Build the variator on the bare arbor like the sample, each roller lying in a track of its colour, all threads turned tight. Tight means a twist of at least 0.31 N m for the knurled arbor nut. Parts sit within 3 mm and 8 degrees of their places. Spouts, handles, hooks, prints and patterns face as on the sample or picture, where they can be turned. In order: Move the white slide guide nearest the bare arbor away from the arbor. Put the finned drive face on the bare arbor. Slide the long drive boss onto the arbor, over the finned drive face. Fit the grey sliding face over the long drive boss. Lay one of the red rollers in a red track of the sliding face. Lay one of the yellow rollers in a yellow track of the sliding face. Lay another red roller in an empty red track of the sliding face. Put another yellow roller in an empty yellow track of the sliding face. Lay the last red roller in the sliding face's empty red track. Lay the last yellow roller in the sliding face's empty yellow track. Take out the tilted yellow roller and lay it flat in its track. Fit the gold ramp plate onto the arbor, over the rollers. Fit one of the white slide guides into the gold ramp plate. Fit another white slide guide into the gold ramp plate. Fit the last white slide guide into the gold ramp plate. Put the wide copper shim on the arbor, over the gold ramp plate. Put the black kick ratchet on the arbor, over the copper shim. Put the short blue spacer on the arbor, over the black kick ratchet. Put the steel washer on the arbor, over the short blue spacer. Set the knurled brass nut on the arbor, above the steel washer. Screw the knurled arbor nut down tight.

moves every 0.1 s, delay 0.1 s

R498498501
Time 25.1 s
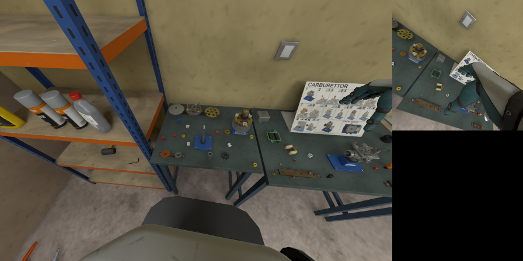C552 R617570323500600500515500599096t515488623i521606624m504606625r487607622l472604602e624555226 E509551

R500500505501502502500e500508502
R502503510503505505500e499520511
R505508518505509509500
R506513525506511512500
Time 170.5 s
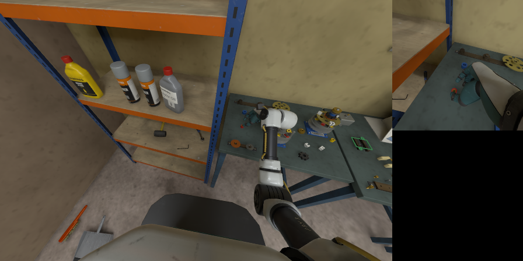C553 R565641373452587514527500596017t515525624i515569626m506543574r490540566l478539559e557622270 E509551

hold
R499498499
hold
R498502499
R498508499499500500500
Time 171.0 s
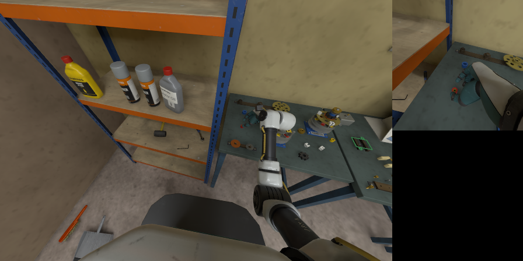C553 R565642373452587514528499596017t515525624i515569626m506543574r490540566l478539559e556623269 E509551

R498514499
R499515500
R499512500
R499506499
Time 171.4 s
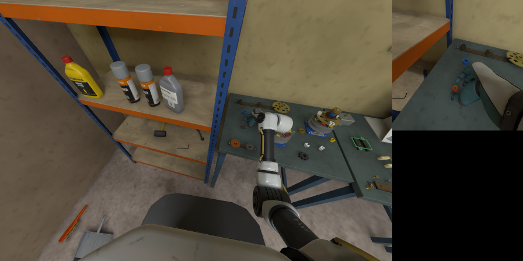C553 R564647373452587513528501596017t515525624i515569626m506543574r490540566l478539559e556623269 E509551

hold
hold
hold
Rt500504500i500495500
hold
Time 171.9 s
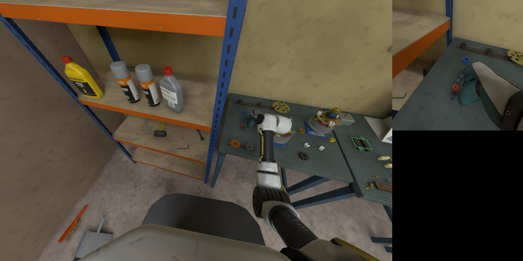C553 R564649373452587514528500596017t515525624i515569626m506543574r490540566l478539559e556623269 E509551

Rt500504500i500494500
Rt500504500i500494500
Ri500494500
Rt499503500i500494500
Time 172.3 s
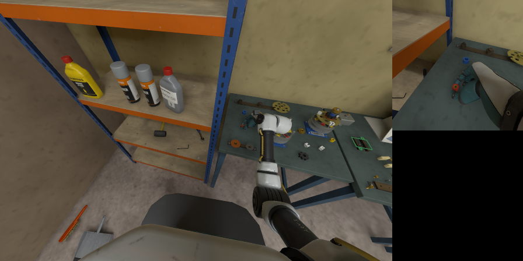C553 R564649373452587513528500596008t515530624i516562626m506544574r490540566l478539559e556623269 E509551

Rt499500500i500497499
Rt500505499i501494498m500500499r500500499
Rt501510497i501491496m500500497r500500497l501500497
Rt502512496i502490496
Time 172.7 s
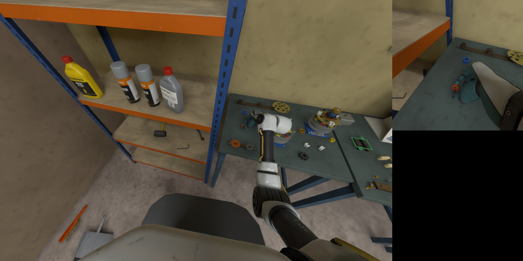C553 R564649373452587513528500596007t515530624i516559625m506544574r490540566l478539559e556623269 E509551

R499495499m500500497r500500497
R500488498i502489497m500500497r500500497l501501498
R504479494501499497500m500500497l501501498
R510471488501498494500m500500497r500500497l500500498
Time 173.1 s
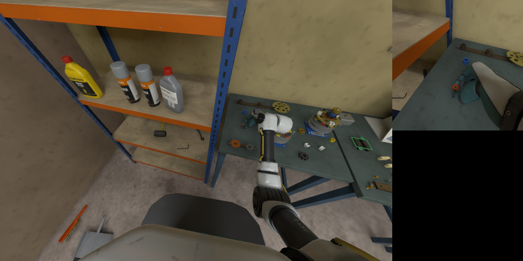C553 R565647373452587513528500596005t515531623i516559625m506544570r490540562l479540556e556623269 E509551

R518463480501497489500m500500497r500500497l500500498
R525457474500496486500
R530453469501495483500m500500497r499501497l500501498
R533453465501494482500
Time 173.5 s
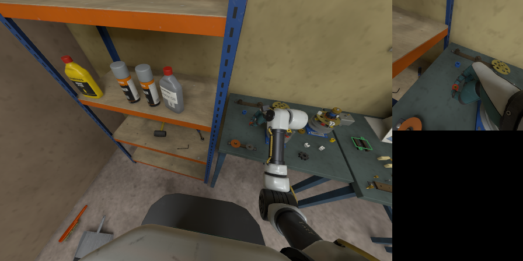C553 R573633365465593513524495597005t515531623i516559626m506544567r491540559l479540553e561623267 E509551

R536455463502493480500m500500497l500501498
R538460461502493479500
R541468460502493477500m500501498r500501499l500501499
R545477460503493474500
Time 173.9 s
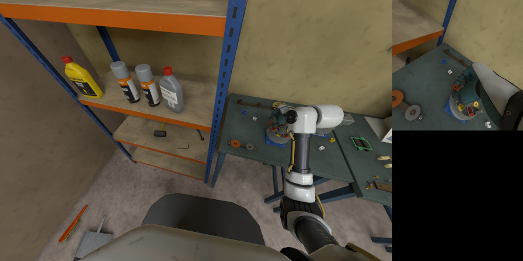C553 R588618351489598514513488598005t515531623i516559626m507544564r490541557l478541551e574621260 E509551

R548489463502494472500
R552501468501495470500
R553514472500495470500
R552524476498495472500
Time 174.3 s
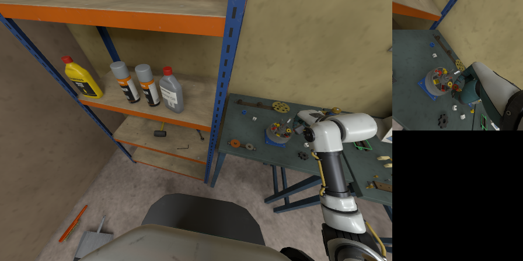C553 R608615339525596517500483599006t515531623i516559626m507545563r490542556l478542551e594615242 E509551

R550531477497495475500
R549535478496495477500
R547539477496494479500
R546542477496493481500
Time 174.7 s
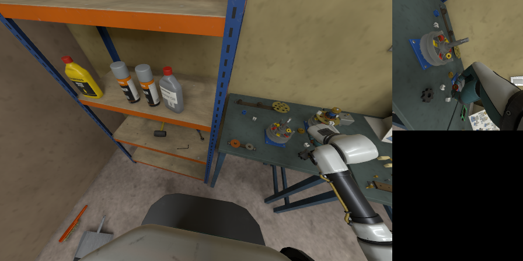C553 R628627330553583516488489599006t515531623i516559626m507545563r490542556l478542551e604606223 E509551

R542541477496493483500
R537539480496494485500
R527532485497495489500
R516526491498497493500
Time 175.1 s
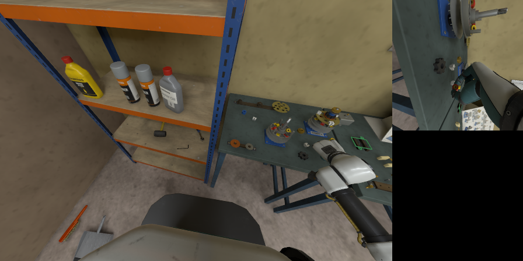C553 R645642322568571517478498598006t515531623i516559626m507545563r490542556l478542551e606601213 E509551

R507518495
R501512498
R498506499500500499500
hold
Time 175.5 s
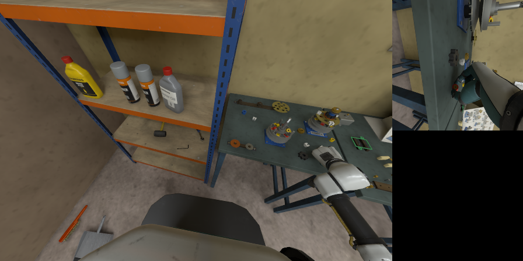C553 R648649320571569518476500597006t515531623i516559626m507545563r490542556l478542551e603605212 E509551

R498500500t503511498r500501499
hold
hold
R499499500500500502500t501505498i501494498
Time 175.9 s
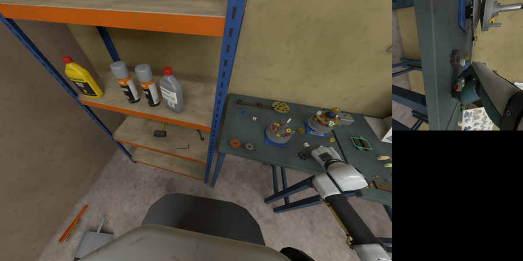C553 R648649320571568518476500597006t516531624i516559626m507545563r490543556l478542551e602606212 E509551

Rt499500499i501500500r500499500
Rt500498499i500502500
R499499500499500501500t500496500i500504500
Rt500490500i499514500m500500502r500499502l500499501
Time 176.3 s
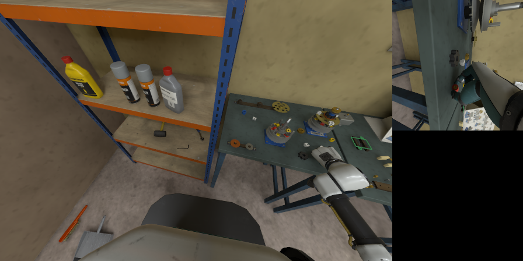C553 R648649320570569518476500597009t515529624i516560625m507545563r490542556l478542551e603605212 E509551

Rt500490501i499515500m500497504r500499504l501497503
Rt500495501i499515500m500500505r500499507l500499504
Rt500500501i499509499m500500506l500499503
Rt500502500m500500506r500499504l500501504
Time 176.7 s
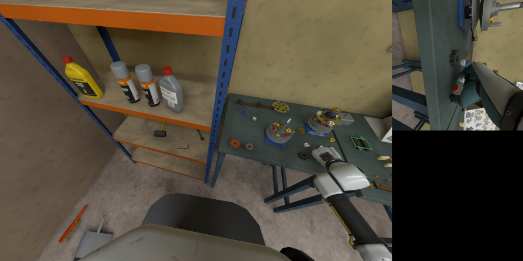C553 R648649320570570517476500597025t515520624i515575625m507544567r490540561l478540554e603605212 E509551

Ri500497500m500500505r500500502l501499504
Rt500502500i500495501m500500504r500500502l501499504
R499499501i500495501r500500502
Ri500497500r500500502
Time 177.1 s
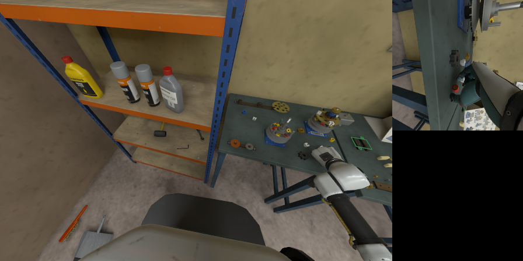C553 R648649320570570517476500597022t515522625i515574625m507544573r490540564l479539559e603605212 E509551

R500499501t501500500
hold
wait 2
R500497501502507502500
R500495501504516506500
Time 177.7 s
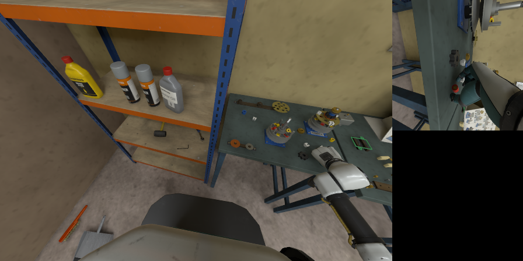C553 R648649320570570517476500597021t514522625i515572625m507544574r490540566l479539559e603605212 E509551

R501493502507527510500
R502492502508533512500
R503492503509536513500
R502494503509537514500
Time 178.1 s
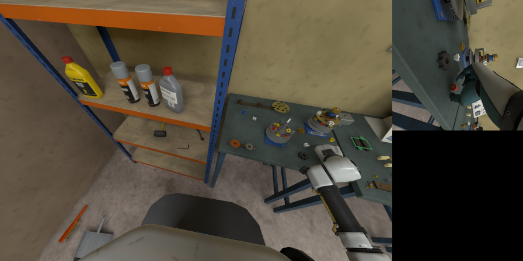C553 R649648320563578500512491599021t515522625i515572625m507544574r490540566l479539559e598611217 E509551

R502496503509538514500
R502498503508538514500
R502498503508538515500
R502498502508537515500
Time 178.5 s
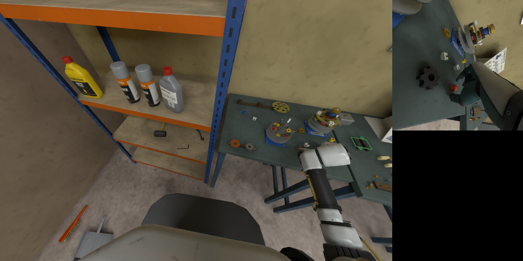C553 R649647320542589483560487579021t515522625i515572625m507544574r490540566l479539559e591618231 E509551

R502498502509537515500
R502498501509536514500
R502498501507530512500
R501498500505523509500
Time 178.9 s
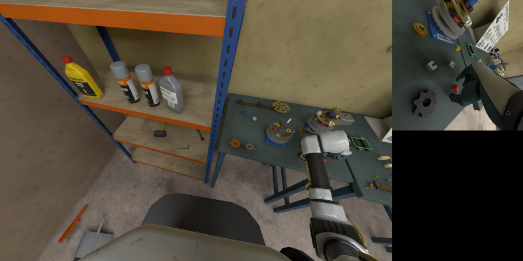C553 R649648321514597481591495541021t515522625i515572625m507544574r490540566l479539559e589618245 E509551

R500498499503513505500
hold
R499498499500501500500
hold
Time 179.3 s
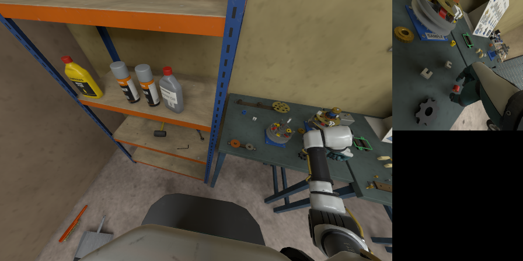C553 R649648321505598483597500526021t515522625i515572625m507544574r490540566l479539559e589616251 E509551

hold
R499498498500498500500
R499498497
R499497497500498500500
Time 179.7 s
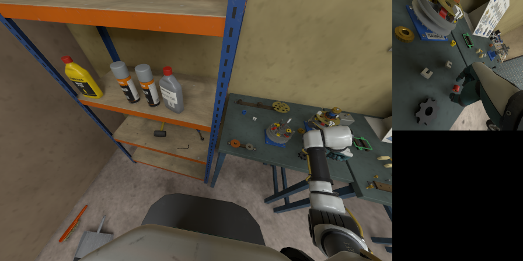C553 R649648321505598483596500527021t515522625i515572625m507544574r490540566l479539559e589616251 E509551

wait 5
R499498499
R499498498
hold
hold
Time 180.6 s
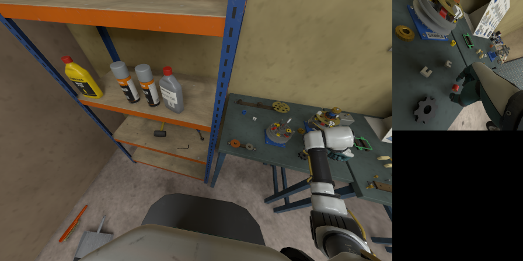C553 R649647320505598483596500528021t515522625i515572625m507544574r490540566l479539559e589616249 E509551

hold
Rt500505500i500496500
hold
Rt500505500i500496500
Rt500505500i500496500
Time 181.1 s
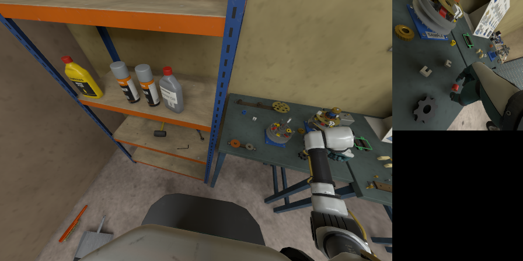C553 R649647320505598483596500528016t515525625i515570625m507544574r490540566l479539559e590616249 E509551

Rt500505500i500496500
Rt499505500i500496500
Rt499504500i500495500
Rt499505500
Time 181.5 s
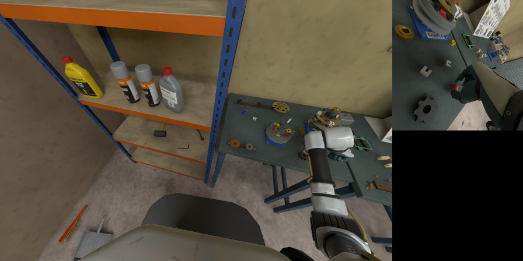C553 R649647320505598483596500528008t515531625i515565625m507544574r490540566l479539559e590616249 E509551

Rt500505500i500495500
Rt500505500i500495500
Rt500502499i500499499
Rt501506498i501495498m500500499r500500499l500500499
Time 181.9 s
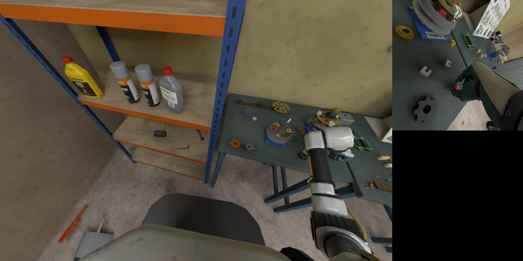C553 R649647320505598483596500528003t515535625i515561626m507544574r490540566l479539559e590616249 E509551

Rt501510496i501491496m500500497r500500497l500500497
Rt502512496i502489497l501500497
R499497499m500500497r500500497
R498492500t501510497m500500497r500500497l501501497
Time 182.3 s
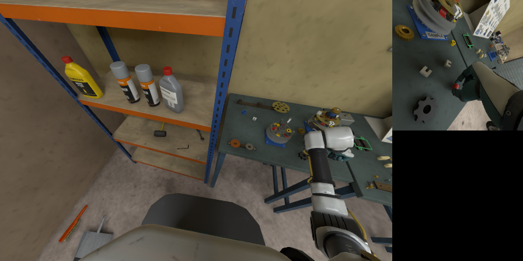C553 R649647320505598483596500528001t515536624i516561625m507544572r490540563l479539557e590616249 E509551

R497485501m500500497
R491475505501500499500m500500497r500500497
R483469509502499497500m500500497r500500497l500500498
R470464516504499495500
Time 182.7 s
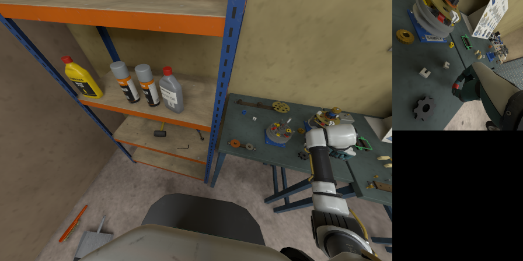C553 R648643321505598483596499528001t515536624i516560625m507544568r491540560l479540554e590616250 E509551

R459462522505498494500m500500497r500501498l500500498
R452461526507497493500
R450464527508497493500m500500497r499501499l500501499
R448468527510497494500
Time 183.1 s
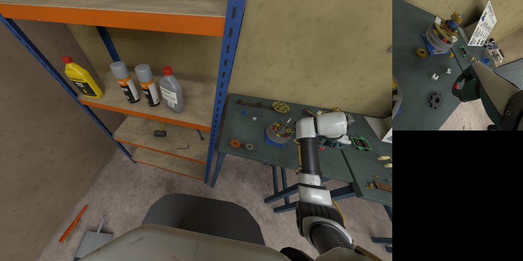C553 R635630329513599490595490530001t515536624i516560625m507544565r491541558l479540552e581619257 E509551

R446472528511497494500m500501498r499501499l500501499
R446480526512497495500
R449488524512497495500
R461503517509498496500r500501499l500501500
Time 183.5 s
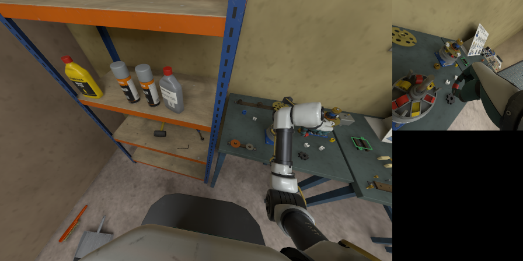C553 R616619339521598504592478532001t515536624i516560625m507545563r490541557l478541551e563623267 E509551

R476516510506499498500
R490522504
R497519501
R499511500
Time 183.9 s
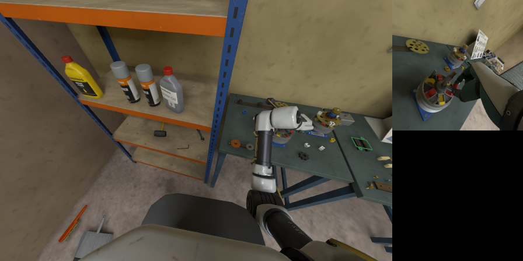C553 R606624345524596513591473531002t515536624i516560625m507545562r490542556l478542551e551626266 E509551

hold
R498499499
hold
hold
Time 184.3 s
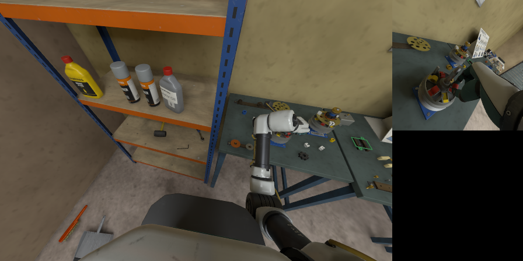C553 R606627345524596514591473531002t515536624i516560625m507545562r490542556l478542551e550627264 E509551

R498501499500501499500
R496503499501503498500
R496503499501503498500
R496501499
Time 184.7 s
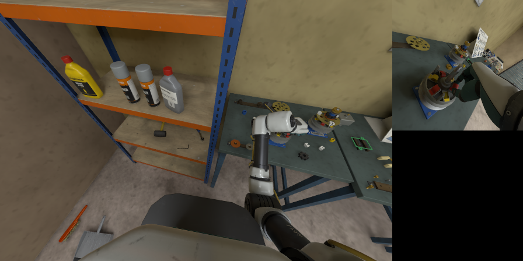C553 R605628345526596514591471529002t515536624i516560625m507545562r490542556l478542551e549627264 E509551

R497499499499501501500
R497499499499500504500
R500498499497500510500
R502499500496500515500
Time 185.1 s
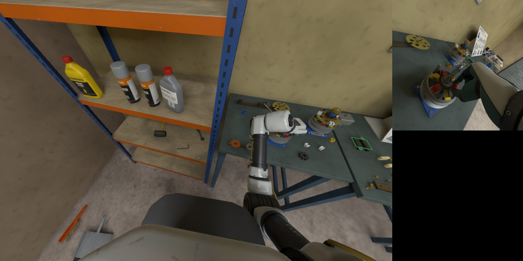C553 R604629345523596513592474528002t515536624i516561625m507545562r490542556l478542551e548627265 E509551

R504499501494500518500
R504501501495500516500
R502500500497500510500
R500499499499500505500
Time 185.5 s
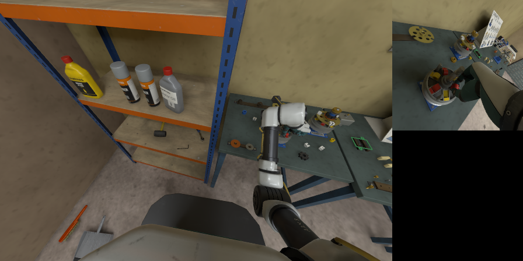C553 R605630345502600506596496529002t515536624i516560625m507545562r490542556l478542551e556623269 E509551

hold
R499498499500500500500
hold
hold
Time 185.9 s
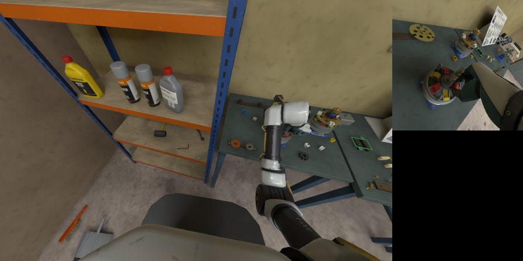C553 R605630345500600506596498529002t515536624i516560625m507545562r490542556l478542551e558622270 E509551

R499498499500497500500t502510497r500501500
R500498499500494500500
R502498500500487500500
R504498501500481500500
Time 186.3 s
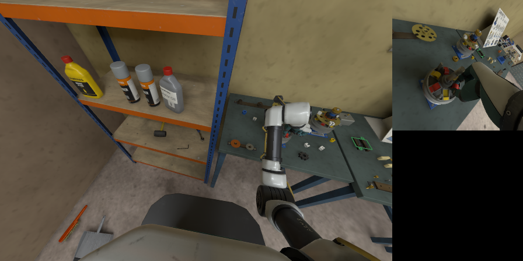C553 R606630345500600505594498534002t515536624i516560625m507545562r490543556l478542551e559622269 E509551

R506498502500474500500
R507498503501470500500
R507498504501466500500
R507498505501465500500
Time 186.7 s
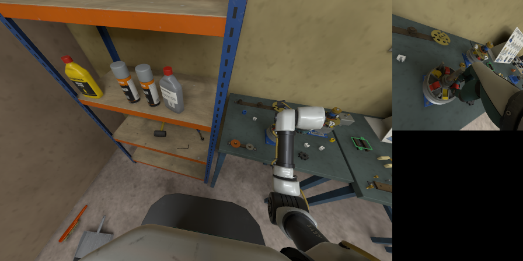C553 R608630346498600505577498564002t516536624i516560625m507545562r490543556l478542551e567623264 E509551

R506497506501464500500
R505497507501465500500
R503497506501470500500
R502498506500475500500
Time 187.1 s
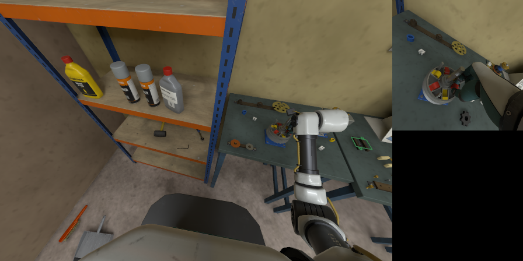C553 R610630349496600504541498591002t516536624i516560625m507545562r490543556l478542551e581619257 E509551

R500498504500483501500
R500498503501488500500
hold
R499498500501498500500
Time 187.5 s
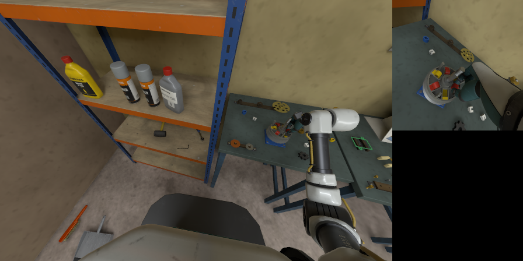C553 R611630350495600503520498598002t516536624i516560625m507545562r490543556l478542551e587615256 E509551

hold
R499498499
hold
hold
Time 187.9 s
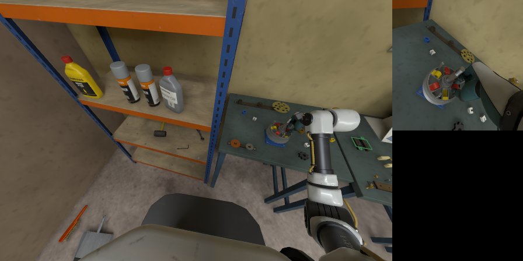C553 R611630350495600503519498598002t516536624i516560625m507545562r490543556l478542551e588615256 E509551

R499498499500500501500t500506498i500493498
Rt500501500i500499500
R499498499500500501500t500498500i500502500
R499496500t500496500i500504500
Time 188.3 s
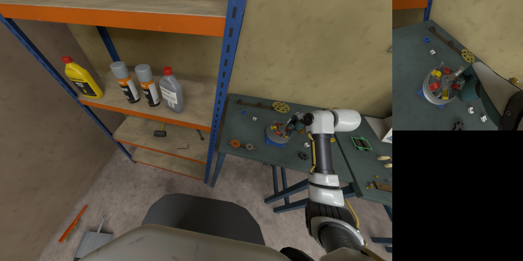C553 R611630350494600503519498598003t516535625i516561626m507545562r490543556l478542551e588615256 E509551

R499490499
R499483499t500496500m500500501
R499479499i499500500m500500502r500498504l500500503
R499480499t500498500m500498507r500499504l501498505
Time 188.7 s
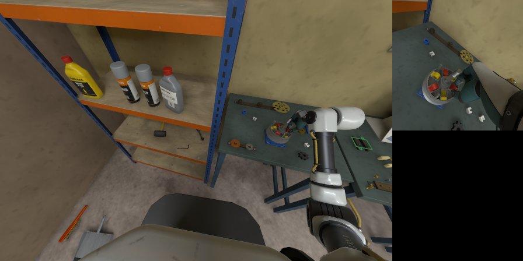C553 R611626350494600503520498598009t515531624i515565625m507545563r490543556l478542551e589614256 E509551

R499486500m500499505r500497504l501497504
Rm499499507r500499505l501498504
Rm499500505r500499505l500499504
R498499499m499500505r500501503
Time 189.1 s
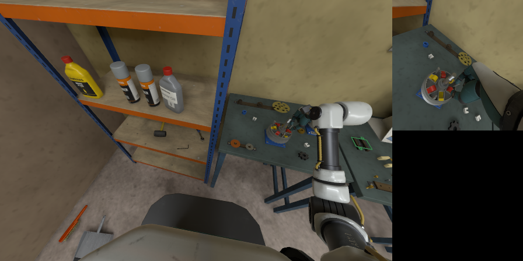C553 R611622351494600503520498598009t515530624i515565626m506543570r490540563l479539557e590612258 E509551

Rm500500502r500500502
R502496498500501501500t500494500i500505500m500500502
R509492498501504502500
R521489496503509503500r500500501
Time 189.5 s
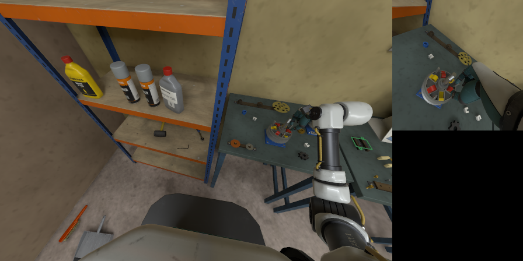C553 R612622350493600503520498598013t515527624i515567626m506543574r490540565l478539559e590612258 E509551

R534489494505515504500
R547491493506521506500
R556492493508526508500
R559495494509529509500
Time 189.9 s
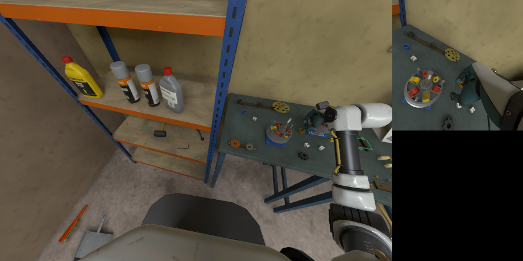C553 R625618349488599512541494591017t515524624i515569626m506543574r490540566l478539559e598607253 E509551

R557498495509530508500
R554501497509531507500
R554504497510532507500
R553509497510531507500
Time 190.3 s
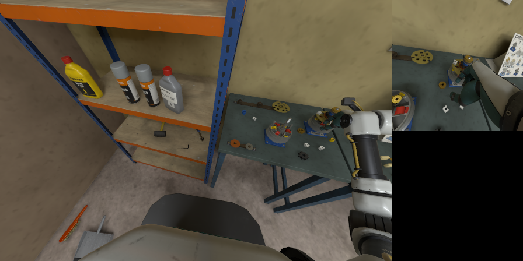C553 R647618348485595529573491568017t515524624i515569626m506543574r490540566l478539559e604602248 E509551

R550515496510531508500
R545523497511531508500
R541531497512531507500
R536537497511529506500
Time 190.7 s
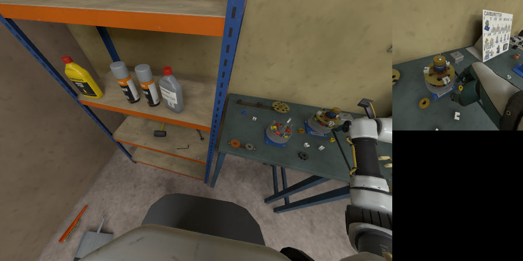C553 R667625348490588547594494532017t515524624i515569626m506543574r490540566l478539559e603602251 E509551

R529539497510525505500
R519534498508519504500
R511527499506513503500
R504517499503507501500
